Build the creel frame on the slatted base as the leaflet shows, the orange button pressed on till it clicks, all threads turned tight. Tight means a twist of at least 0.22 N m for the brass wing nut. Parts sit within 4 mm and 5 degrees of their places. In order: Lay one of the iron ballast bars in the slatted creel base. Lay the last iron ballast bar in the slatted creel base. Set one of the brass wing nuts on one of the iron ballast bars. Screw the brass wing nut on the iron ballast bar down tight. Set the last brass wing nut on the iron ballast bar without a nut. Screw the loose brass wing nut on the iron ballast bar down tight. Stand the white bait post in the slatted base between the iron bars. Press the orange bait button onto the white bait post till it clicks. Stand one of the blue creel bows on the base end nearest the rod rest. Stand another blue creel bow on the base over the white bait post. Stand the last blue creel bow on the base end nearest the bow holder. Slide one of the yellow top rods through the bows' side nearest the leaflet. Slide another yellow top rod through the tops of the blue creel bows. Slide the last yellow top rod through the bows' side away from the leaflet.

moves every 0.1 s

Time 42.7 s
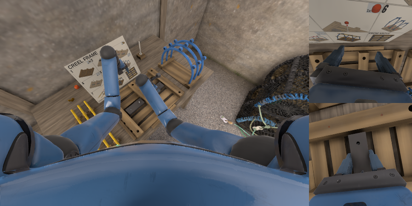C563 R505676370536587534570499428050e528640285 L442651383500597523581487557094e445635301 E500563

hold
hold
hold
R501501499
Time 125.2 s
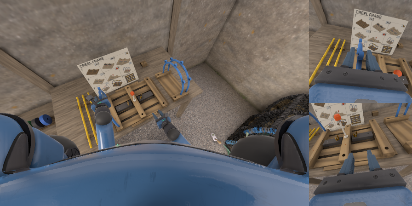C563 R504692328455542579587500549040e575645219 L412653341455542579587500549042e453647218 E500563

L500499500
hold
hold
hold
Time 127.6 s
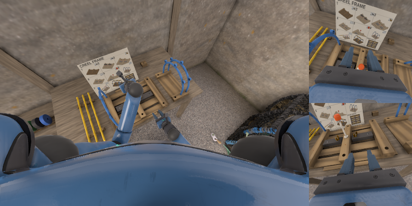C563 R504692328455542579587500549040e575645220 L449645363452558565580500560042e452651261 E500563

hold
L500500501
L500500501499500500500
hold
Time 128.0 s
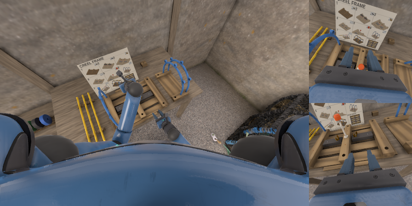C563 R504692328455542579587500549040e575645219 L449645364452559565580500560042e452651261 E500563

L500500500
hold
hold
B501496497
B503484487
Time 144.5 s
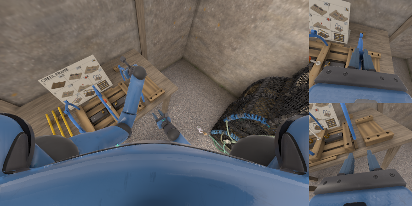C563 R504692328455542579587500550040e575645219 L449643386449557564577497564014e458645281 E500563

L484504482
L493502491499500501500
L498500497
L499500499
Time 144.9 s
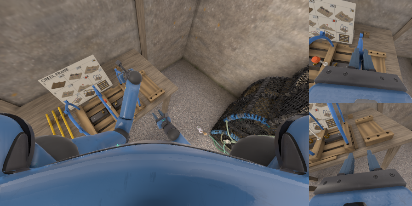C563 R504692328455542579587500549040e575645219 L445644381448557563577500563014e455647276 E500563

hold
hold
hold
L500503500
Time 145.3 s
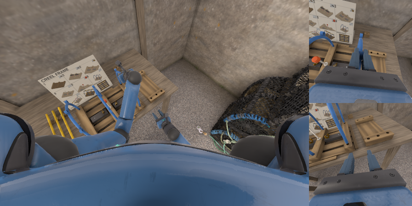C563 R504692328455542579587500549040e575645219 L445644381448557563577500563014e455648275 E500563

L499508501
L499510501
L500510500
L500507499
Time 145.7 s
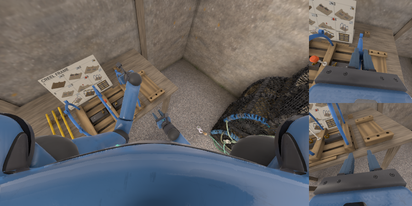C563 R504692328455542579587500549040e575645219 L444648381448557563577500563014e454648274 E500563

hold
hold
L500499500
L500500500
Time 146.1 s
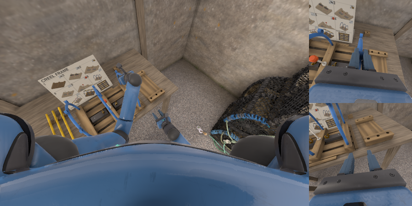C563 R504692328455542579587500549040e575645219 L444649381448557563577500563014e454648274 E500563

L500505500
L500509499
L500511499
L500511500500500500528
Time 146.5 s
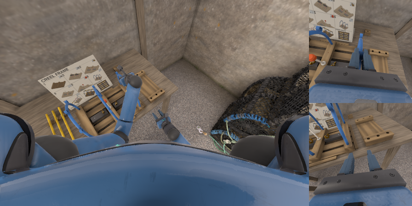C563 R504692328455542579587500549040e575645219 L444652381448557564577500563014e454649272 E500563

L500506500
hold
L500500500
hold
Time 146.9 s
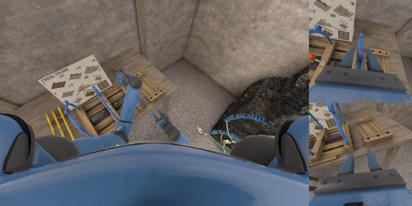C563 R504692328455542579587500549040e575645219 L444654381448557563577500563042e454649272 E500563

hold
hold
hold
hold
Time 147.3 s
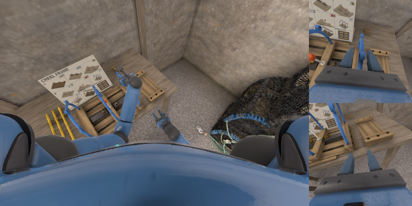C563 R504692328455542579587500549040e575645219 L444654381448557563577500563042e454649272 E500563

hold
hold
R517499507497507499500 L503486496
R535497514494515498500 L503473493501498498496
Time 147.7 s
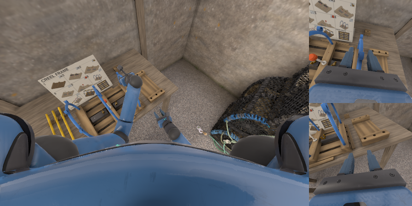C563 R509692330462545581590500543040e574645219 L445650380448557563577499564042e454649272 E500563

R547495516493521498500 L490472496508491490500
R555493516492525498500 L474477501516483481500
R559491513493527498500 L459483504522476474500
R558490508495527498500 L450487505526471469500
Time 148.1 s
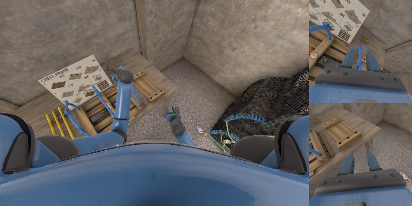C563 R533688336493555584600501507040e570645216 L431640380448557563549459577038e452648275 E500563

R550490503496523499500 L446489502529470468500
R539491500497518499500 L445488499530470468500
R523495499499510499500 L446486496530470469500
R508498500500504500500 L446484494531470469500
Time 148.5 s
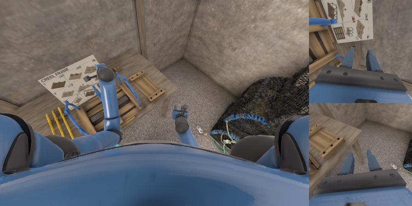C563 R546686337511557581599500486040e567645214 L407635380446554565484418555038e445648276 E500563

L446484490532471469500
L446483487533472470500
L446482484533472471500
L446481480534472471500
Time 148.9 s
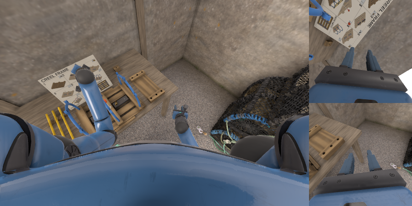C563 R546686337512557581599500485040e567645214 L383627373441547566434426494038e439648275 E500563

L448480477536473471500
L450480474536475472500
L451479471536476473500
L453480469536477473500
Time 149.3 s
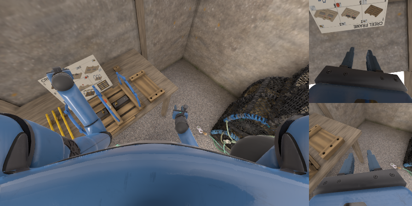C563 R546686337512557581599500485040e567645214 L360618362434537566425479437038e432648272 E500563

L457486467535479474500
L460494467533480475500
L465503467530481475500
L469512468527483475500
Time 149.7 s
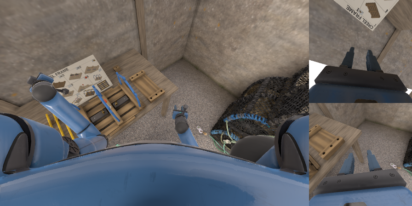C563 R546686337512557581599500485040e567645214 L343617347429533562451540423038e428648267 E500563

L473522469525484474500
L477530470523485474500
L481539470521485473500
L485547470519485472500
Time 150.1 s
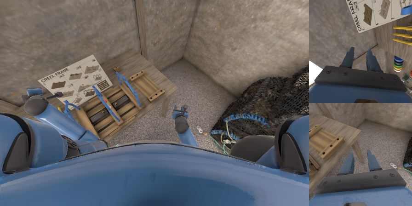C563 R546686337512557581599500485040e567645214 L333632333431542558494577437038e429649261 E500563

L490551470518484472500
L493553469518483472500
L496552468518482472500
L500552467518481471500
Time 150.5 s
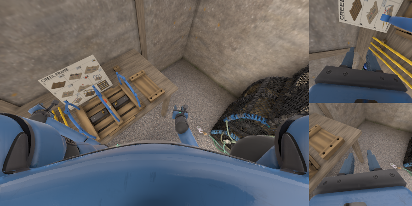C563 R546686337512557581599500485040e567645214 L330656319437556554544583466038e434651255 E500563

L503551467519480471500
L506550467520478471500
L510550466520476471500
L513549466520474471500
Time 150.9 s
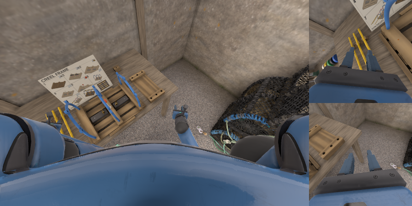C563 R546686337512557581599500485040e567645214 L333679304446566553581558511038e440652250 E500563

L516547466521473470500
L519545468521473471500
L518538473518475475500
L515529480515480480500
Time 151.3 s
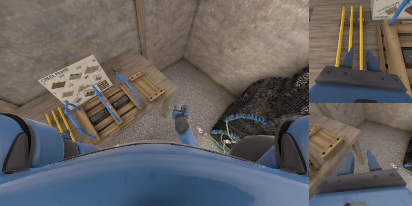C563 R546686337512557581599500485040e567645214 L341697291454570554582512555038e447652248 E500563

L510517488509487488500
L505508494504494494500
L502503498501498497500
L501501499500499499500
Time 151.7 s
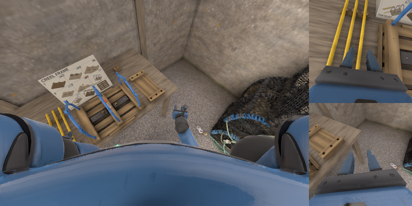C563 R546686337512557581599500485040e567645214 L343701289455571554577500563038e449652248 E500563

hold
L500500500
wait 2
L498511503
L496522506501500500500
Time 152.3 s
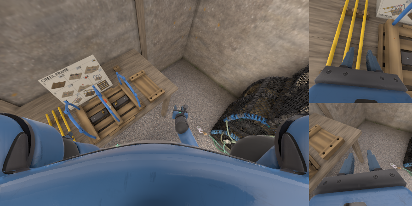C563 R546686337512557581599500485040e567645214 L343703289455571554577500563038e448652248 E500563

L495526507
L495523506500500500462
L497514504
L499505501
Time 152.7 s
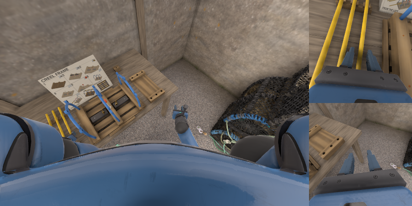C563 R547686337512557581599500485040e567645214 L341712292455571555577500563038e445652248 E500563

hold
hold
hold
hold
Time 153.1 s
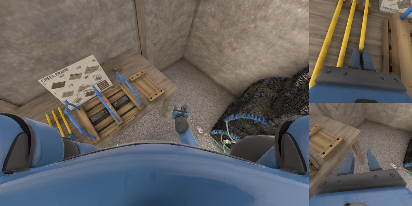C563 R546686337512557581599500485040e567645214 L341713292455571555577500563013e444652248 E500563

hold
hold
L500488500
L500477500
L500474500
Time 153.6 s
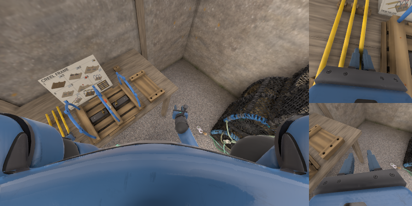C563 R546686337512557581599500485040e567645214 L341709292455571555577500564013e445652248 E500563

L500477500
L500486500
hold
hold
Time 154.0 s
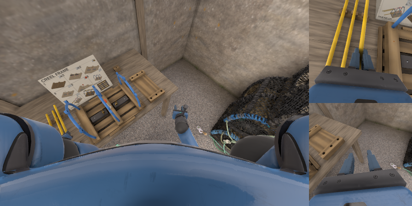C563 R546686337512557581599500485040e567645214 L341701292455571555577500563013e446652248 E500563

hold
hold
hold
hold
hold
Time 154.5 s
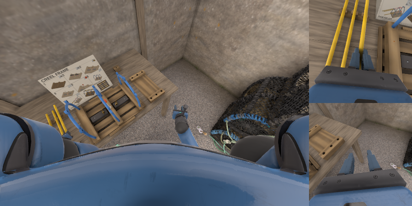C563 R546686337512557581599500485040e567645214 L341701292455571555577500563013e446652248 E500563

B500501503
B500506513
B500513528
B500519542
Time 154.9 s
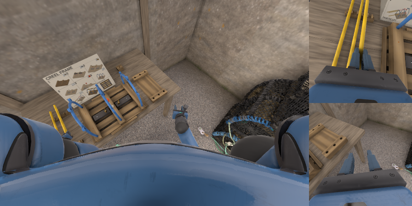C563 R546686337512557581599501485040e565645214 L340701292455571555577500564013e444652248 E500563

B500524553
B500529561
B500532567
B499532570
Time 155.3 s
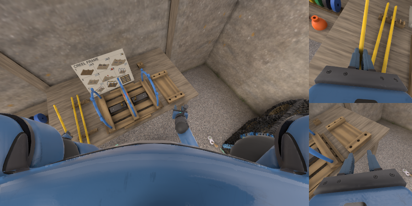C563 R546686337512557581599500485040e567645214 L341701291455571555577500563013e446652248 E500563

B499532570
B499530566
B499527560
R501500499 B500523551
